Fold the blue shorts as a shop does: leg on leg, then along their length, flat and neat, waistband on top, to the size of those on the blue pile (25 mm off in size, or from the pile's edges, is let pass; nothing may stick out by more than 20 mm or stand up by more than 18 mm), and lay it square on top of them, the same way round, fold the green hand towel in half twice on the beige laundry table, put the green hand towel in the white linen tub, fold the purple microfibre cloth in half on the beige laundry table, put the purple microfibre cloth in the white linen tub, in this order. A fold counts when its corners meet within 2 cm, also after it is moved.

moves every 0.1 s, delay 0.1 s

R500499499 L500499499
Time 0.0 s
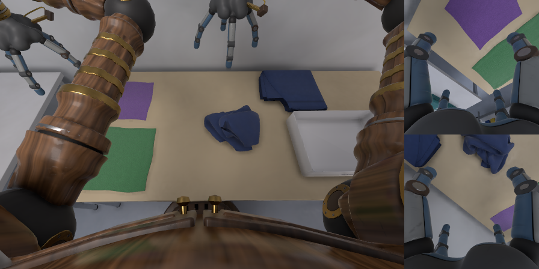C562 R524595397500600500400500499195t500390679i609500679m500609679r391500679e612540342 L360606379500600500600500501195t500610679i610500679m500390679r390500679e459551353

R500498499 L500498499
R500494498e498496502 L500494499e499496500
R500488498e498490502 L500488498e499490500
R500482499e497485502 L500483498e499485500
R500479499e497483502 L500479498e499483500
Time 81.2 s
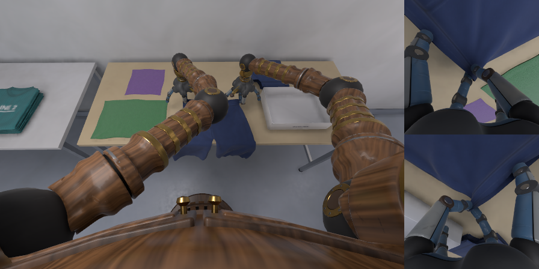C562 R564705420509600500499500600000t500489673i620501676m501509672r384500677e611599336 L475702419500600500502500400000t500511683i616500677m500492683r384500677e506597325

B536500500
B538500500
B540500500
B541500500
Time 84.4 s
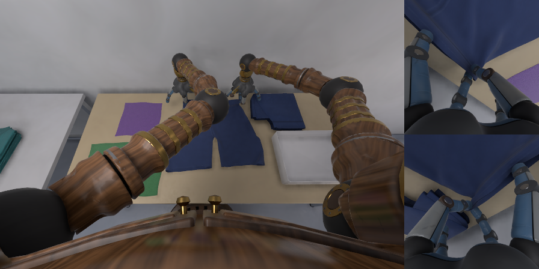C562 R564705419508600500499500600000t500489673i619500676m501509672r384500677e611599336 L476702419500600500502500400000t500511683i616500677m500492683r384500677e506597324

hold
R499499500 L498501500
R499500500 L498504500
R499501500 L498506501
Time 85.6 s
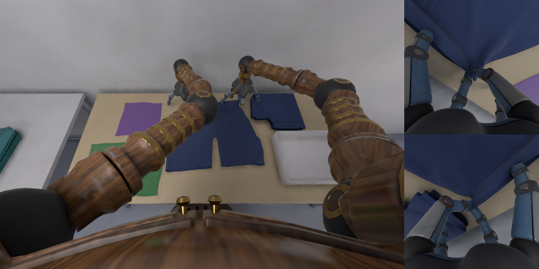C562 R564709422508600499499501600000t500489673i618500677m501509672r384500677e608602337 L476713422500600499501499400000t500511683i616500677m500492683r384500677e499603327

R499503500500501500500 L498509501
R499502500 L498507500
R499501500 L498505500e489501507
R500499500
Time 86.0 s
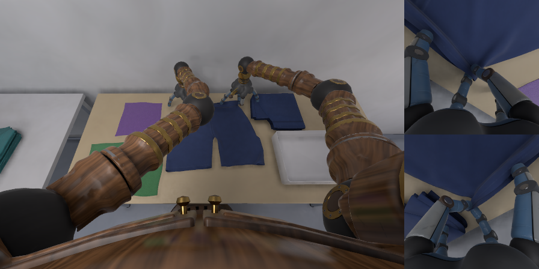C562 R564711422508600499500501600000t500489673i618500677m501509672r384500677e606603337 L476717422500600499501499400000t500511683i616500677m500492683r384500677e496606328

L498500499
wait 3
L499500499t500465476i503500498m500547465r497500499
L499500500t500476485i514500492m500531480r486500493
L498499501t500495494i524500485m500505493r483500491
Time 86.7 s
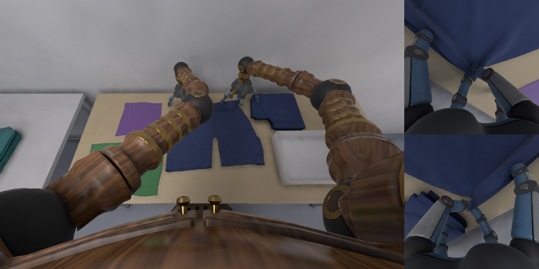C562 R564711422508600499500501600000t500489673i618500677m501509672r384500677e606603337 L475718423500600500501500400000t500511683i616500677m500492683r383500677e496605329

L498498502t500496496i521500487m500502496r480500487
Ri499500500 L499498502t500501496i516500488m500495496r484500489
L499498502t500499498i510500492m499501495r487500490
Ri499500500 L498497502t500505498i506500495m499496495
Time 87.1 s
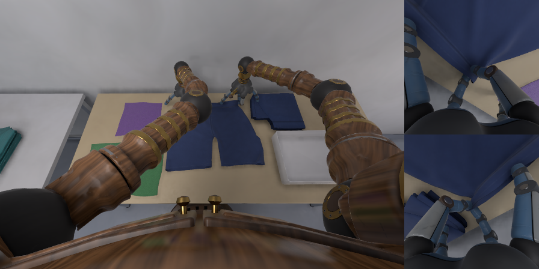C562 R564711422508600499500501600000t500489673i617500677m501509672r384500677e606603337 L475718424500600500501500400003t500510680i640500662m501488681r361500664e494605329

Ri499500500 L499496501m499497496
L499496500t500509498m500491497
L500496500t500513499m500488501
Lt500515501m500485503
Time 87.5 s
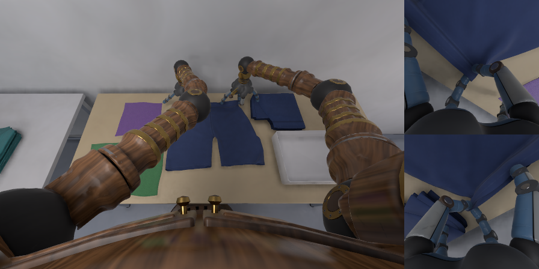C562 R564711422508600499500501600000t500489673i615500677m501509672r384500677e606603337 L475717425500600500501500400012t500516677i647500657m500484675r355500658e493605330

L499498499t500514502m500485504
hold
hold
hold
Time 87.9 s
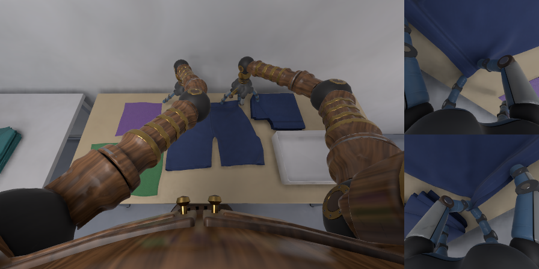C562 R564711422508600499500501600000t500489673i615500677m501509672r384500677e606603337 L475716425500600500501500400047t500534679i647500657m500467679r355500658e493604330

hold
hold
hold
L500489497t500499500m500501500
L500479495500501500500t500498500m500502500
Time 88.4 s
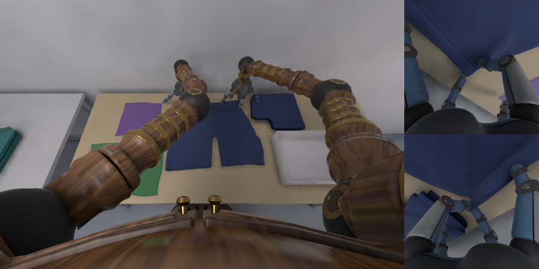C562 R564711422508600499500501600000t500489673i615500677m501509672r384500677e606603337 L475716425500600500501500400050t500535679i647500657m500466679r355500658e493604330

L501475493500503500500t500496499i498500502m500507498r500500499
L501477491500504500500t500499500i499500501m500502500r499500499
L503482489501507500500t500497499i499500501m500504498r499500499e513491495
R499499499 L505487485501511500500t500494498i494500505m500509497r501500501
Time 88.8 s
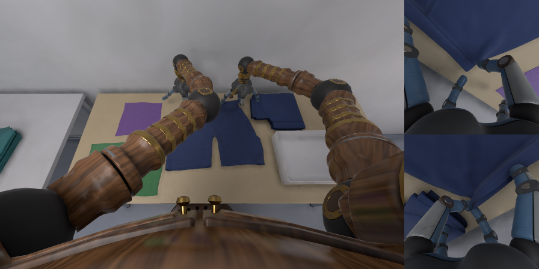C562 R564711422508600499500501600000t500489673i615500677m501509672r384500677e606603337 L476706423500600501496501400043t500532678i646500658m500470678r357500661e501600327

L507489481502513500500t500499500i500500499m500501500r497500497
L510490478502513500500t500498499i498500502m500505498r499500499
L513491476502514500500t500502502i504500497m500495503r496500496
L513493474502515500500m500496502r495500496
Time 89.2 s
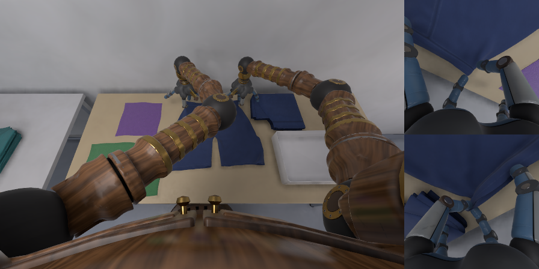C562 R564711422508600499500501600000t500489673i615500677m501509672r384500677e606603337 L480702414501600504476504403034t500528677i644500659m500475676r358500661e512598319

L512496473502515500500e520500478
L512498474502515500500r497500497
L512498475502515501500
L511499475503515501500
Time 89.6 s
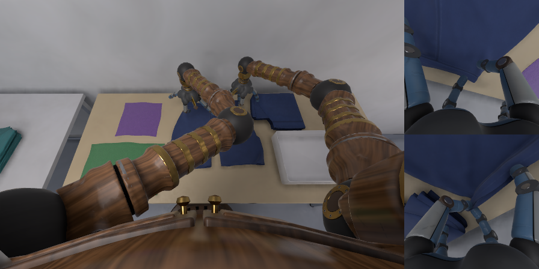C562 R564711423508600499500501600000t500489673i615500677m501509672r384500677e606603338 L486700403503600507454508412040t500530679i646500658m500470679r354500658e522598307

L511500475503515501500
L511500475502515501500e512505477
L510500476502514501500e511504478
L509499477503514501500e510505478
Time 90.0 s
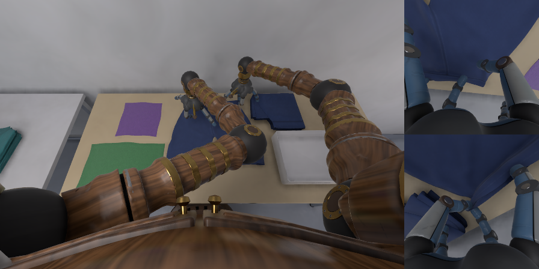C562 R564711423508600499500501600000t500489673i615500677m501509672r384500677e605603338 L491700393503599511434511425040t500530679i646500658m500470679r354500657e529601294

L508499478502513501500
L508499480502512500500
L508500482502511500500
L507500484502509501500
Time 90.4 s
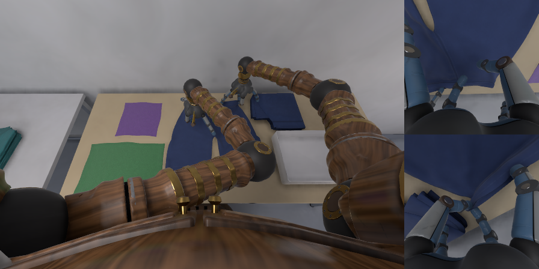C562 R564711423508600499500501600000t500489673i615500677m501509672r384500677e605603338 L495700384505599515421513440040t500530679i646500658m500470679r354500657e534603283

L505500486501508501500
L503500488501506500500
L501499493500503500500
L500499497500501500500
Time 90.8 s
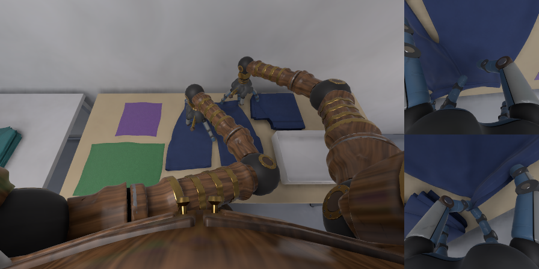C562 R564711423508600499500501600000t500489673i615500677m501509672r384500677e605603338 L497700379506599516415513449040t500530679i646500658m500470679r354500657e535606275

hold
hold
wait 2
L500499499
L500499500
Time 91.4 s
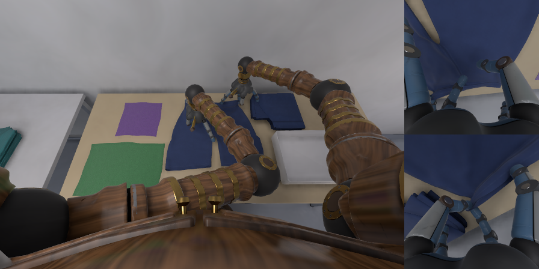C562 R564711423508600499500501600000t500489673i615500677m501509672r384500677e605603338 L497700379506599516414513450040t500530679i646500658m500470679r354500657e535606275

hold
hold
hold
Le497505502
Le492519496
